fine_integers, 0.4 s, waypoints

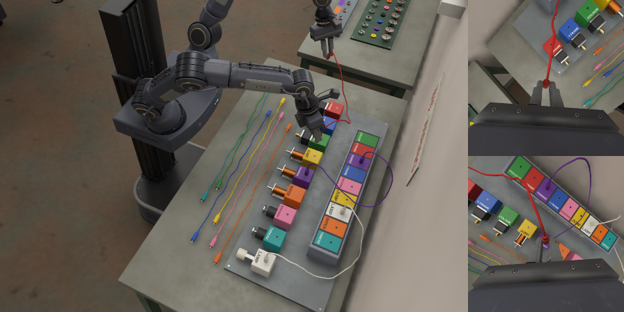R 638 -106 239, 35 7 -94, 62 -76 17, 13. L 542 318 231, 31 -14 -94, -74 -66 -15, 13. Base. Camera 762 -991 1262, -26 54 -80, 90 43 0
63835,-10628,23902,28457,10627,5468,1333,54223,31771,23138,-28058,12959,-5383,1334,0,0,0

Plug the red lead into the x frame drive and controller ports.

74719,-406,22370,29688,8226,8874,0,60418,24876,19989,-29521,10967,-8757,0,1,0,1
